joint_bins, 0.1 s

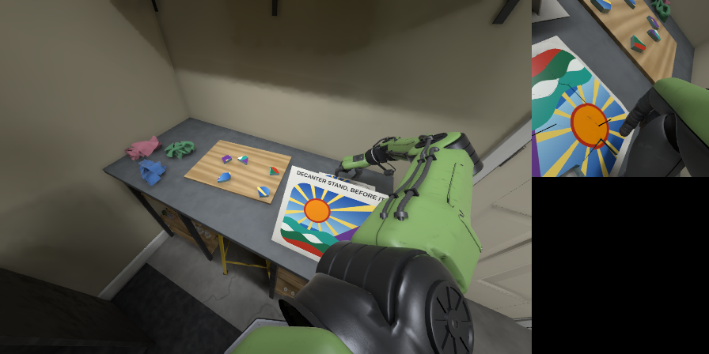R joints -52 92 46 54 59, 325 -705 62, 11 -17 -98, 84 54 0, 35, tips 15 12 124, 15 81 125, 6 44 74, -10 40 65. Torso joints 699. Base. Head -40 45. Camera 124 -72 638, 54 -44 -72, -64 -77 0

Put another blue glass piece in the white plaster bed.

127 131 128 133 134 109 128 126 128 128 130 128 128 128 128 128 128 128 128 128 128 128 128 128
